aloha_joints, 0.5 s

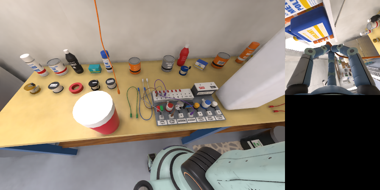R joints -26 -8 80 -138 -25 6, 487 303 719, 73 67 -8, -55 51 -66, 4, tips 0 -16 147, 9 -1 142, -6 0 142. Torso joints 317. Base. Head -5 55. Camera 41 204 639, 57 -5 -82, -9 -100 0
[-0.456, -0.141, 1.404, -2.414, -0.436, 0.104, 0.03, 0.000, -0.016, 0.147, 0.009, -0.001, 0.142, -0.006, 0.000, 0.142, 0.317, 0.000, 0.000, 0.000, -0.086, 0.958]

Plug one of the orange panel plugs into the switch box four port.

[-0.456, -0.140, 1.404, -2.414, -0.436, 0.104, 0.03, 0.000, -0.014, 0.147, -0.006, -0.004, 0.134, 0.008, -0.004, 0.134, 0.317, 0.000, 0.000, 0.000, -0.086, 0.958]
